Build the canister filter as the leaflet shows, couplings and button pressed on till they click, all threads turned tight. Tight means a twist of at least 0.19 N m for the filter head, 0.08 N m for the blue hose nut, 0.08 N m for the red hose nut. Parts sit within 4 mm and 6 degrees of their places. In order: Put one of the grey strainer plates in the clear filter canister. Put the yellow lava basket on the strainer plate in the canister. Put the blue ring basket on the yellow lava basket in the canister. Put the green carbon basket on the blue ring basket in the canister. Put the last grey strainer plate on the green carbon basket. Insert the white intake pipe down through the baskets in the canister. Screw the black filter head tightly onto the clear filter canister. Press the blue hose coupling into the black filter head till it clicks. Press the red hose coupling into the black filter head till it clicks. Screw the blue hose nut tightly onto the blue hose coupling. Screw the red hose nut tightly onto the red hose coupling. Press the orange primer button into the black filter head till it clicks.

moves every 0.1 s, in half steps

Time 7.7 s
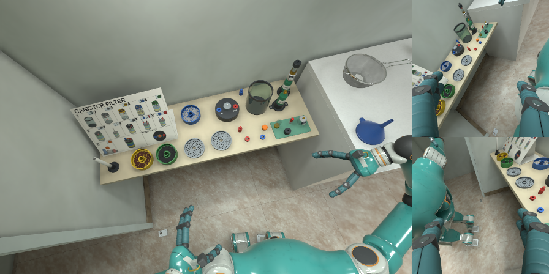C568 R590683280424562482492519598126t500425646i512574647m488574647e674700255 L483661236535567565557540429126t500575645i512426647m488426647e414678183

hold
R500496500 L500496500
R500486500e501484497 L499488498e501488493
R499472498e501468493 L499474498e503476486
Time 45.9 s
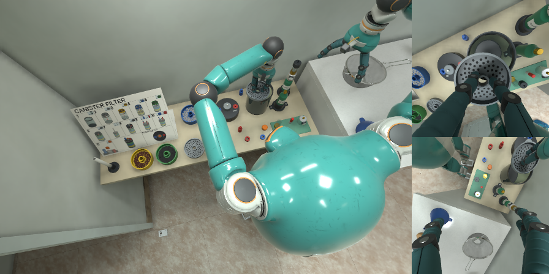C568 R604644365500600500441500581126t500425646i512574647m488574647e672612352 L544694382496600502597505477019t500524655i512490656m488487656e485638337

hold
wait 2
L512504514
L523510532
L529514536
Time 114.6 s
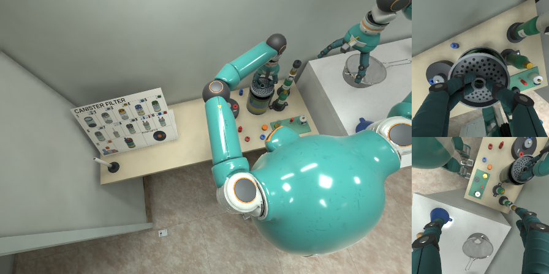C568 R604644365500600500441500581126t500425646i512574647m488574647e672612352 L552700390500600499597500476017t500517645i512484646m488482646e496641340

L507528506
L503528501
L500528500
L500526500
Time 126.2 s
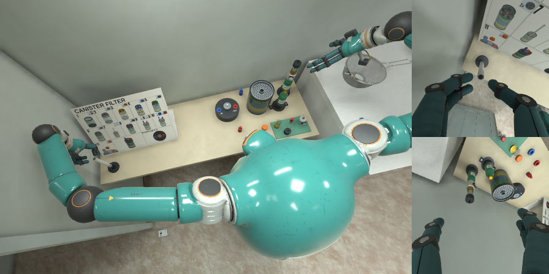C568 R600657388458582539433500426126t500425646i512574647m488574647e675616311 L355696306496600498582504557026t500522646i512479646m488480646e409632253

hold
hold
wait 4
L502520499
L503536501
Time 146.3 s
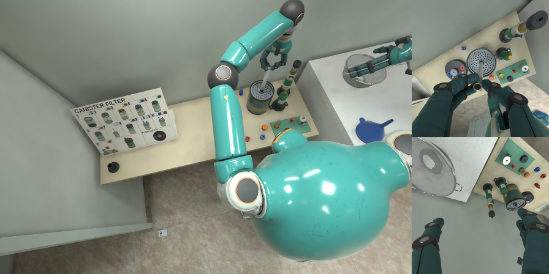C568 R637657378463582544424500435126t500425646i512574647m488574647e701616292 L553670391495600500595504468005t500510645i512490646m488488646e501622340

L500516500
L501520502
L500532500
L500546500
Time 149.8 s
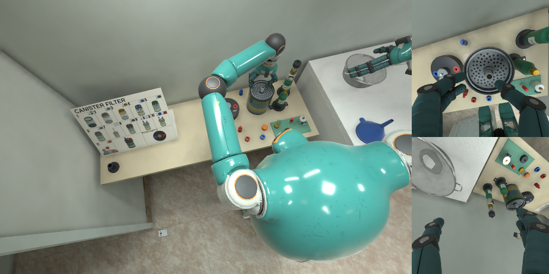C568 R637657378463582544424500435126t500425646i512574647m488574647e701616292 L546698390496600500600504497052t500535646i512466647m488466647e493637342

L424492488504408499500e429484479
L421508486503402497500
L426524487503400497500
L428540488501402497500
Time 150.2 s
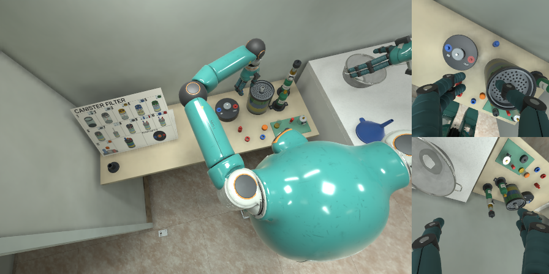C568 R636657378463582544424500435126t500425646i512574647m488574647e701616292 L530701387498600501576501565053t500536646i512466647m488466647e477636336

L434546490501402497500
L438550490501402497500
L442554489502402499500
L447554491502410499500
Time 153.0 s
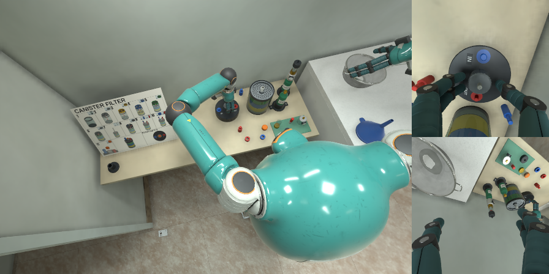C568 R636657378463582544424500435126t500425646i512574647m488574647e701616292 L509731384501600500471500596053t500536646i512466647m488466647e462651328

L499506498
Lt500495500m500505500
Lt500495500i500506500m500506500
Lt500495500i500506500m500506500
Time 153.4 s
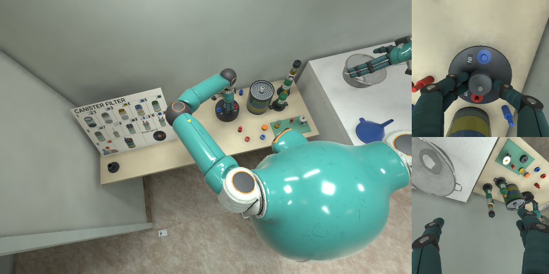C568 R636657378463582544424500435126t500425646i512574647m488574647e701616292 L509732383501600500471500596042t500530646i512472647m488471647e462652328

Lt500495500i500506500m500506500
Lt500499500i500506500m500506500
Lt500494498i500505498m500505498
Lt500484495i500512496m500512496
Lt500474490i500519493m500518493
Lt500472489i500520493m500520493
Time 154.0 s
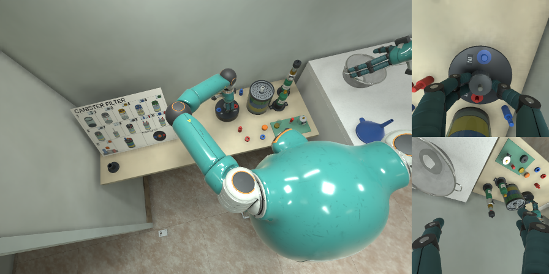C568 R636657378463582544424500435126t500425646i512574647m488574647e701616292 L509732383501600500471500596033t500526645i512477647m488476646e462652328

L500492500i500521493m500521493
L500482500500498500500
L503464501501490502500
L504446500500478500500
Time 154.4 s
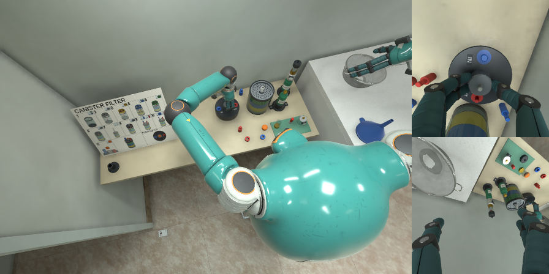C568 R636657378463582544424500435126t500425646i512574647m488574647e701616292 L509727383500600501466499594033t500526645i512477647m488476646e462650328

L510420503500454500500e500452500
L514404503500430500500
L518394501500416500500
L520394501500410500500
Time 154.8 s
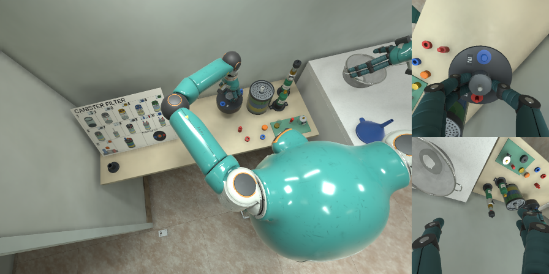C568 R636657378463582544424500435126t500425646i512574647m488574647e701616292 L512707384500600501423500564033t500526645i512477647m488476646e462639328

L526392505500408500500
L535398506500410500500
L554422506500414500500
L568448509500422500500
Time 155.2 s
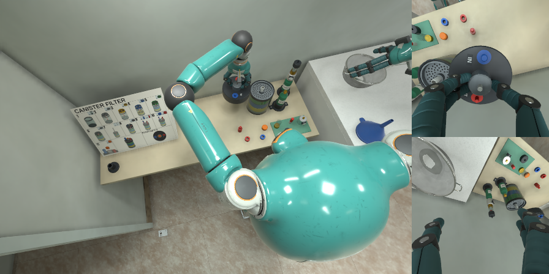C568 R636656378463582544424500435126t500425646i512574647m488574647e701616292 L522687385500600501400500504033t500526645i512477647m488476646e468628330

L565476511500438500500
L549492508500456500500
L526500505500476500500
hold
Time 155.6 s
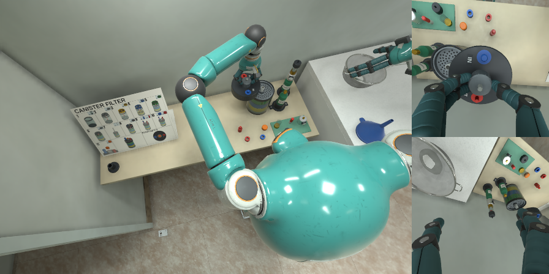C568 R636657378463582544424500435126t500425646i512574647m488574647e701616292 L530686387500600500403500476033t500526645i512477647m488476646e476626334

L500498500
hold
hold
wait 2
L520498503
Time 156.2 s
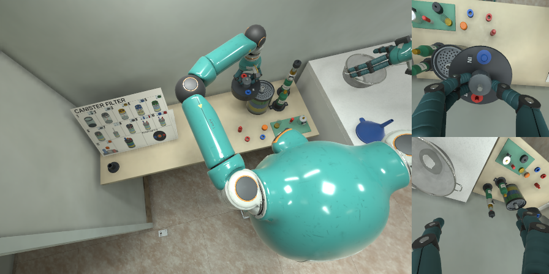C568 R636657378463582544424500435126t500425646i512574647m488574647e701616292 L530686387500600500403500477033t500526645i512477647m488476646e476626334

L542500507
L559500508
L562500510502500499500
L565500511
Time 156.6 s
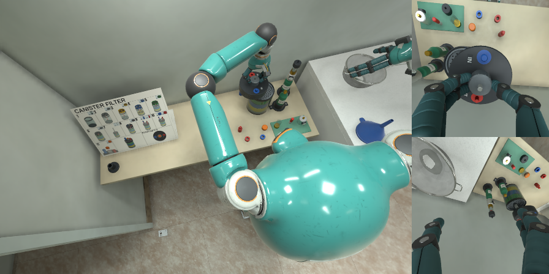C568 R637657378463582544424500435126t500425646i512574647m488574647e701616292 L541686389500600501403500477033t500526645i512477647m488476646e485626338

L562504510
L548516507
L530526505
L512526504
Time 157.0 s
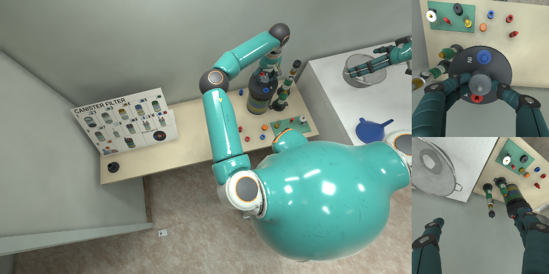C568 R637657378463582544424500435126t500425646i512574647m488574647e701616292 L552690390500600501403500477033t500526645i512477647m488476646e495629341

L503520501
L497516499
L499516498
L500516500
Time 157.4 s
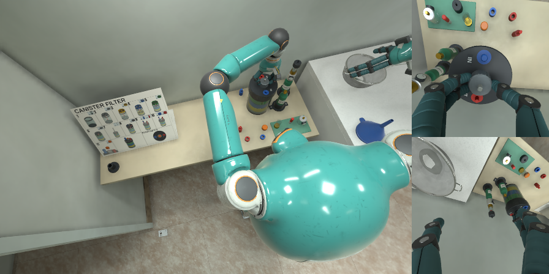C568 R636657378463582544424500435126t500425646i512574647m488574647e701616292 L552694390500600501403501477033t500526645i512477647m488476646e495631341

L502514499
L500508500
hold
hold
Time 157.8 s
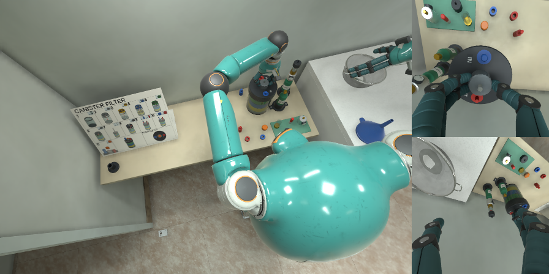C568 R636657378463582544424500435126t500425646i512574647m488574647e701616292 L552696390500600501403501477033t500526645i512477647m488476646e495632341

hold
L501502502500548500500
L501502502500596500500
L501502502500614500500
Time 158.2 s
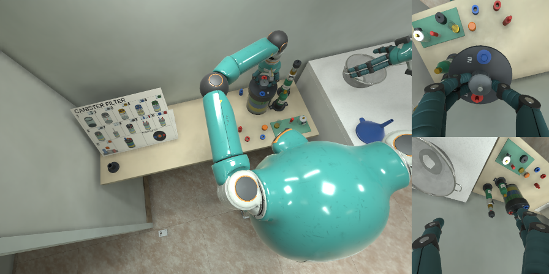C568 R636657378463582544424500435126t500425646i512574647m488574647e701616292 L552696390501600501402501521033t500526645i512477647m488476646e495633341

L501502502500616500500
L501502504500618500500
L503504503500618500500
L503504501501616502500
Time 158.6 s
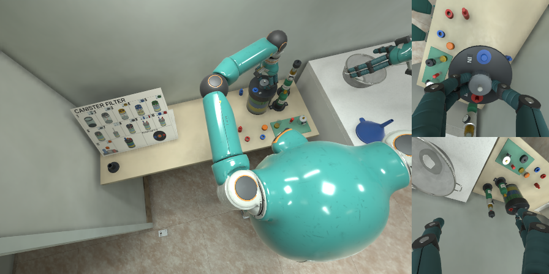C568 R636657378463582544424500435126t500425646i512574647m488574647e701616292 L552696391501600500452500588033t500526645i512477647m488476646e494634341

L503502501501618502500
L503502501498618501500
L504502500498618501500
L504502500500618500500
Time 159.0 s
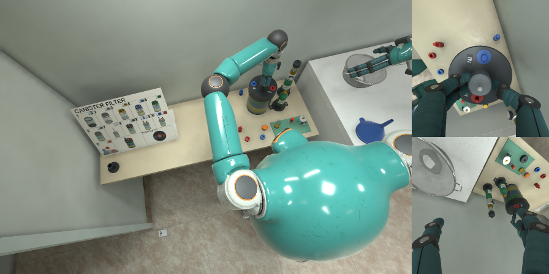C568 R636657378463582544424500435126t500425646i512574647m488574647e701616292 L552696391500600500535500594033t500526645i512477647m488476646e495636342

L504502500500616500500
L504502499500616500500
L504502499500618500500
L504502499498618501500
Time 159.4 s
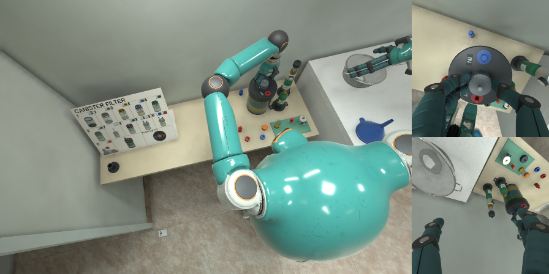C568 R636657378463582544424500435126t500425646i512574647m488574647e701616292 L552696391500600500594500535033t500526645i512477647m488476646e495637342

L502502499498616501500
L502504499500616500500
L501504497500616500500
L501502497498616501500
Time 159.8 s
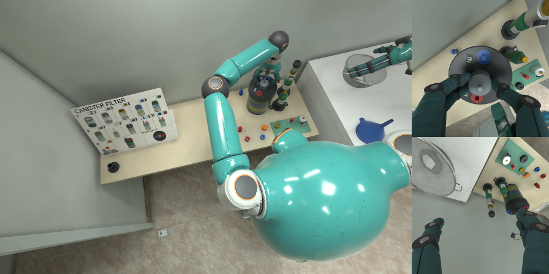C568 R636657378463582544424500435126t500425646i512574647m488574647e701616292 L552696391500600501587501451033t500526645i512477647m488476646e495638342

L500502500498616501500
L500504500498616501500
L499502498500616500500
L500502500500616500500
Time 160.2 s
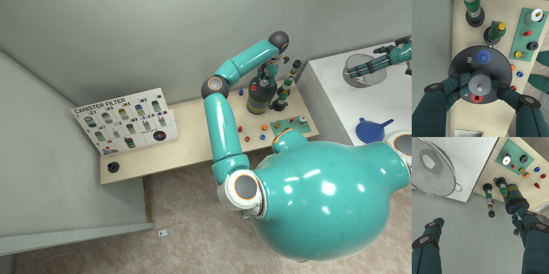C568 R636657378463582544424500435126t500425646i512574647m488574647e701616292 L553697390500600501520501402033t500526645i512477647m488476646e495638342

L500504500498616501500
L500504500498616501500
L498504501500608500500
L498502501500568500500
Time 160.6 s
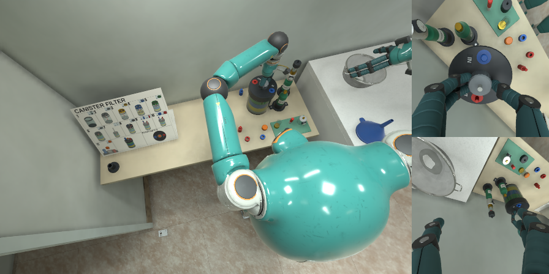C568 R636657378463582544424500435126t500425646i512574647m488574647e701616292 L552697390500600501444501417033t500526645i512477647m488476646e494639342

hold
L501502502
hold
L501504502t500480493i500516495m500516495
L501502502t500493498i500506499m500506499
L501500502t500501500i500499500m500499500
Lt500502500i500498500m500498500
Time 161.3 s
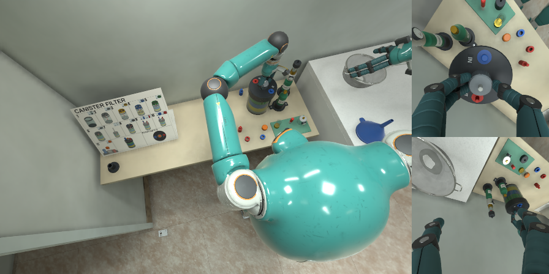C568 R636657378463582544424500435126t500425646i512574647m488574647e701616292 L552697390500600501440501420036t500528645i512476647m488475647e494639342

L500500500500492500500t500502500i500496500m500496500
L500500500500452500500t500503500i500495500m500496500
L501500502500410500500t500505500i500493500m500495500
L501500502500388500500t500504500
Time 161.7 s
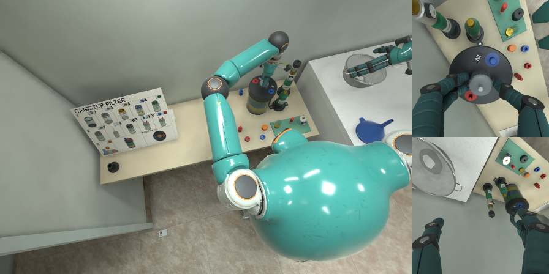C568 R636657378463582544424500435126t500425646i512574647m488574647e701616292 L553697391500600501481501402045t500532645i512470647m488470647e495639342

L498498501500384500500t500501500i500497500
L498496501500384500500
L500496500499384498500
L500498500502384499500
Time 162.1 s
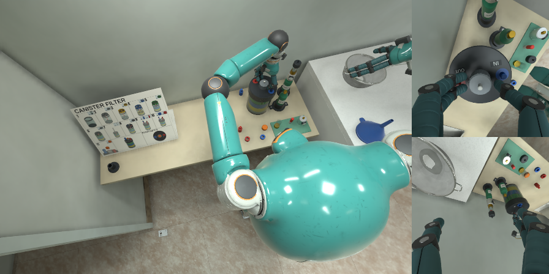C568 R636656378463582544424500435126t500425646i512574647m488574647e701616292 L552696391500600500562500422047t500533645i512468647m488469647e495638342

L500500500502384499500
L500500500500384500500
L500500500500384500500
L500500500500384500500
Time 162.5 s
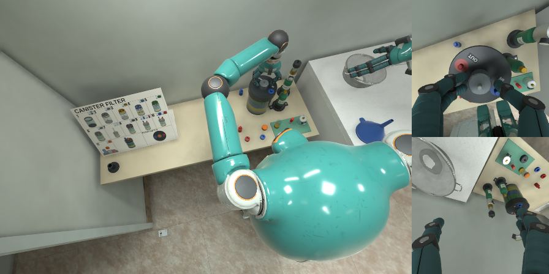C568 R636657378463582544424500435126t500425646i512574647m488574647e701616292 L552696391500600500600500496047t500533645i512468647m488469647e495637342

L500500500502384499500
L500500500502382499500
L500500500500382500500
L500502500500384500500
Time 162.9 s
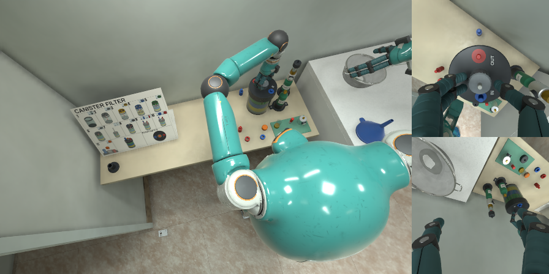C568 R636657378463582544424500435126t500425646i512574647m488574647e701616292 L552696391500600500567499574047t500533645i512468647m488469647e495636342

L500502500500384500500
L500500500500384500500
L500498500500384500500
L500500500502384499500
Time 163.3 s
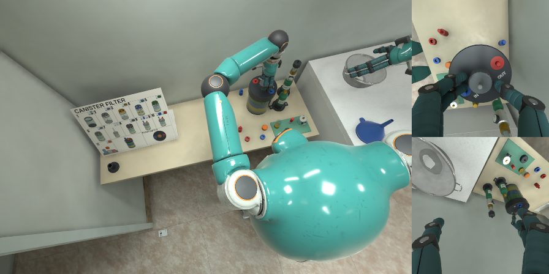C568 R636657378463582544424500435126t500425646i512574647m488574647e701616292 L552696391500600500487500599047t500533645i512468647m488469647e495635342

L500500500502384499500
L500500500500384500500
L500500500500392500500e504486500
L500502500500432500500
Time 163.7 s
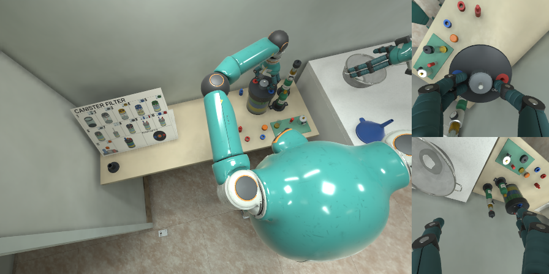C568 R636657378463582544424500435126t500425646i512574647m488574647e701616292 L552696391500600501420499560047t500533645i512468647m488469647e495633342

L500500500
hold
L500500500500500500500
hold
Lt500496500i500505500m500504500
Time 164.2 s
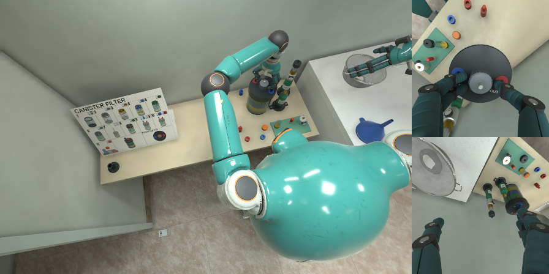C568 R636657378463582544424500435126t500425646i512574647m488574647e701616292 L552696391500600501417500556047t500533645i512469647m488469647e495633342

L499502498t500495500i500506500m500505500
L499502496m500505500
Lt500495500i500506500m500505500
Lt500501500i500506500m500505500
Li500506500m500505500
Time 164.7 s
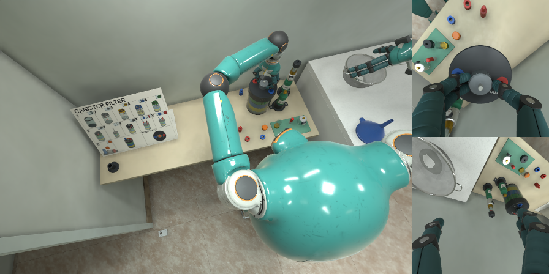C568 R636657378463582544424500435126t500425646i512574647m488574647e701616292 L552696390500600501417500556037t500529646i512475647m488475647e495633341

Lt500494499i500505499m500504499
Lt500480494i500512496m500511496
L498502501500508500500t500470488i500519492m500519493
L498502501500548500500t500469487i500522491m500521492
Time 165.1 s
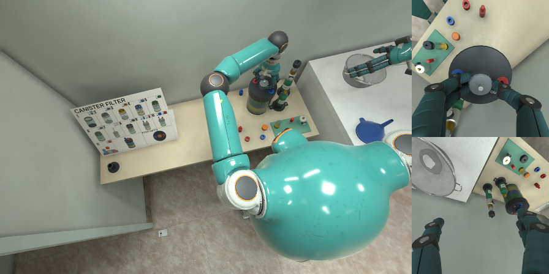C568 R636657378463582544424500435126t500425646i512574647m488574647e701616292 L552696390500600501421500562033t500527645i512477647m488476646e495633342

L500502500500592500500t500470487i500523491m500522492
L500502500498612501500m500523492
L500502500498616501500
L502502499500616500500
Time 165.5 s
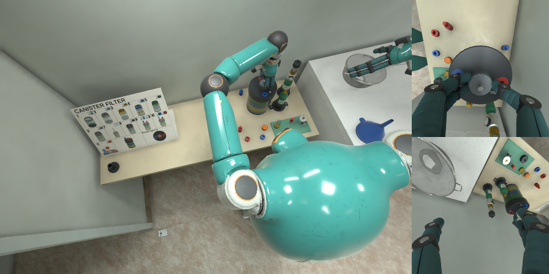C568 R636657378463582544424500435126t500425646i512574647m488574647e701616292 L552697390500600500491500600033t500526645i512477647m488476646e495635342

L502502499500618500500
L502502499500618500500
L502502499500616500500
L501502497500616500500
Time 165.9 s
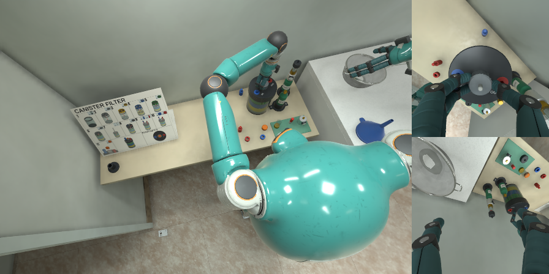C568 R636657378463582544424500435126t500425646i512574647m488574647e701616292 L552697391501600501570499571033t500526645i512477647m488477646e494636342

L501502497498618501500
L501502497498618501500
L501502497500616500500
L499502498500616500500
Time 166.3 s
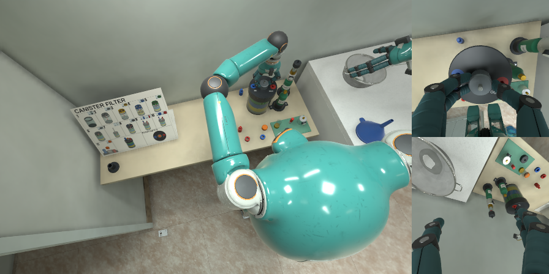C568 R636657378463582544424500435126t500425646i512574647m488574647e701616292 L552697391500600501600500493032t500526645i512477647m488476646e495637342

L499504498500616500500
L499508498498618501500
L499510498498614501500
L499510498498596501500
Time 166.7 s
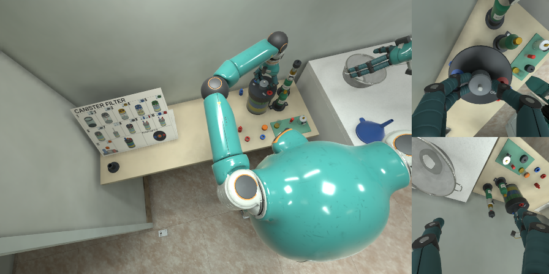C568 R636657378463582544424500435126t500425646i512574647m488574647e701616292 L552697391500600500561500421032t500526644i512477647m488476646e495638342

L499510498500578500500
L497510499500570500500
L497510499498568501500
L497510499498568501500
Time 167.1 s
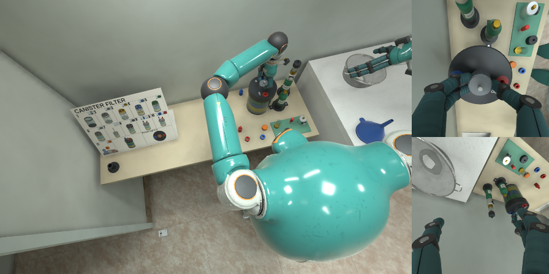C568 R636657378463582544424500435126t500425646i512574647m488574647e701616292 L552697390500600501514500401032t500526644i512477647m488476646e495639342

L497510499498564501500
L498510501498542501500
hold
L500510500500506500500
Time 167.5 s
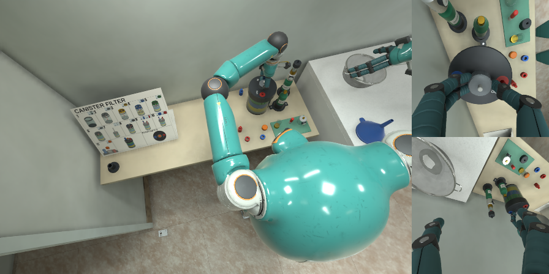C568 R636657378463582544424500435126t500425646i512574647m488574647e701616292 L552697390500600500491500400032t500526644i512477646m488476646e495639342

hold
hold
L500504500t500478492i500518494m500518494
L500500500t500492498i500506498m500506498
L500498500t500501500i500499500m500499500
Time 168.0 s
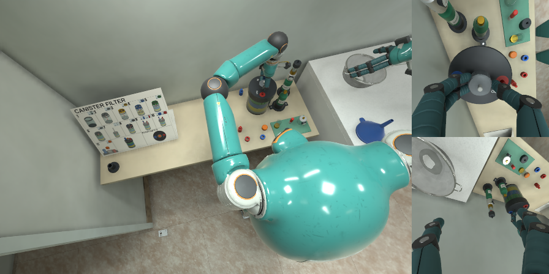C568 R636657378463582544424500435126t500425646i512574647m488574647e701616292 L552697390500600500491500400034t500527645i512476647m488475646e495639342

Lt500502500i500498500m500498500
Lt500503500i500497500m500497500
Lt500504500i500496500m500497500
Lt500505500i500494500m500495500
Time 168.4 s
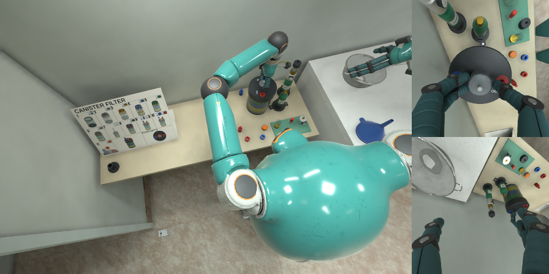C568 R636656378463582544424500435126t500425646i512574647m488574647e701616292 L552697390500600500490500401041t500531645i512472647m488472647e495639342

Lt500503501
Lt500501501
Lm500499500
Lt500495500i500505500m500505500
L498502501
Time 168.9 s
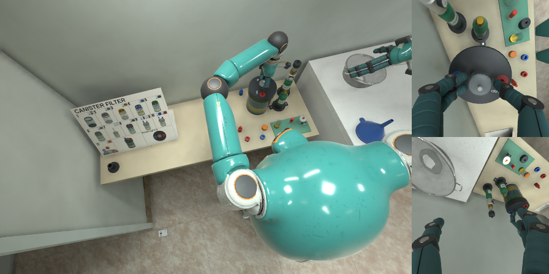C568 R636656378463582544424500435126t500425646i512574647m488574647e701616292 L552697390500600500490500401043t500531646i512471647m488471647e495639342

Lt500495500i500505500m500505500
Lt500495500i500505500m500505500
L500502500t500501500i500505500m500505500
Lt500501500i500505500m500501500
Lt500491497i500506498m500506498
Lt500474490i500517494m500517494
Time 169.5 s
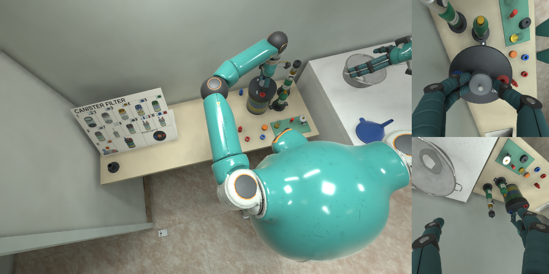C568 R636657378463582544424500435126t500425646i512574647m488574647e701616292 L552697391500600500490500401036t500529645i512476647m488475647e494639342

Lt500468486i500522491m500522492
Lt500470487
Lm500522492
Lt500467485i500525490m500525490
Lt500464483i500528489m500528489
Lt500464482
Lt500461479i500530487m500531487
L499492498
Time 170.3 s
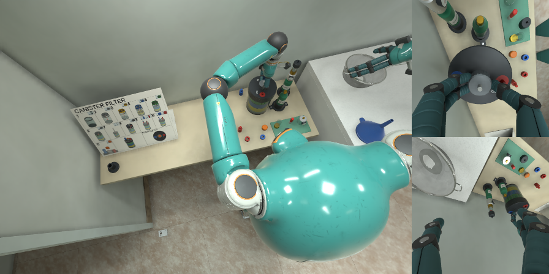C568 R636657378463582544424500435126t500425646i512574647m488574647e701616292 L552697390500600500490500401032t500525644i512477646m488476646e494639342

L500480496
L501474487
L505476474
L506480465
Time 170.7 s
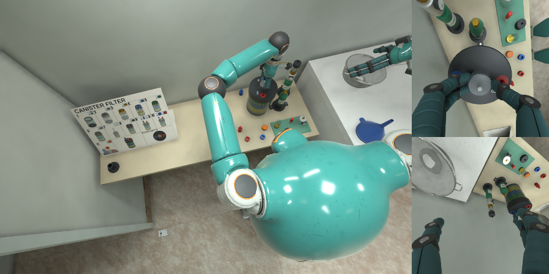C568 R636656378463582544424500435126t500425646i512574647m488574647e701616292 L552695387500600501490501401032t500525644i512477646m488476646e493637342

L505486464
L503496471
L503510481
L502514488
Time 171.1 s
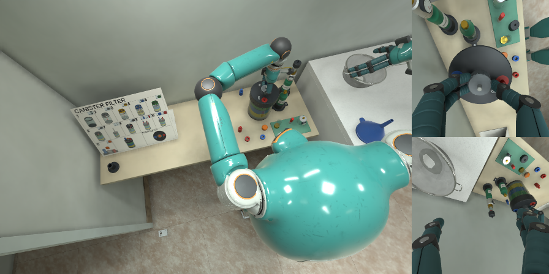C568 R636656378463582544424500435126t500425646i512574647m488574647e701616292 L553696381500600500490500401032t500525644i512477646m488476646e490637341

L500510496
L499502498
L500498500
hold
hold
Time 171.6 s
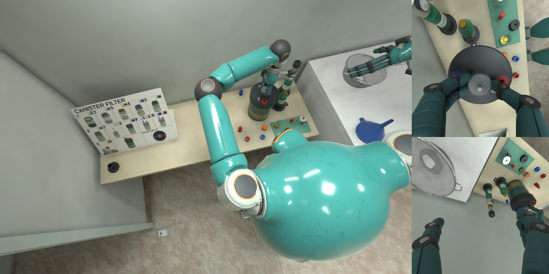C568 R636657378463582544424500435126t500425646i512574647m488574647e701616292 L553697381500600500490500401032t500525644i512477646m488476646e489638341

L500504500t500479493i500517495m500517495
L500502500t500499500i500501500m500501500
Lt500501500i500499500m500499500
Lt500502500i500497500m500497500
Lt500502499i500496500m500496500
